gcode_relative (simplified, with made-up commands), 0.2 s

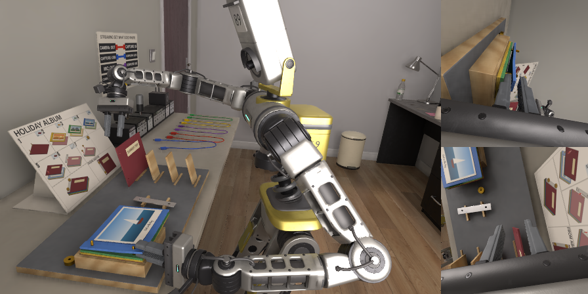R 555 -121 223, 3 44 -90, 98 -20 -6, 35. L 387 308 80, 91 -42 -2, 1 -3 100, 13. Base. Camera 262 888 545, -7 -94 -34, -100 6 4

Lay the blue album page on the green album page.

T1 G91 G1 X0.3 Y-11.4 Z-25.6 A-0.1 B3.9 C-0.1 S34.9
T2 G91 G1 X-9.9 Y1.6 Z0.6 A0.0 B0.0 C0.0 S12.8
